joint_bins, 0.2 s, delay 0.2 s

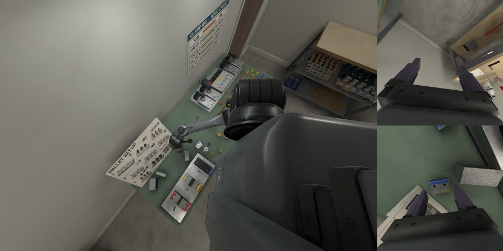R joints -13 22 -19 91 -40 -65 29, 274 -226 54, -1 0 -100, -55 84 0, 64. L joints -20 -6 22 130 21 -84 -38, 337 423 304, 36 22 -91, -14 97 18, 94. Torso joints 740. Base. Head -80 69. Camera 170 -55 998, 6 -36 -93, -98 -17 0

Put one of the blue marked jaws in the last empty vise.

128 128 128 127 129 128 128 172 128 128 128 128 128 128 128 255 128 128 128 128 128 128
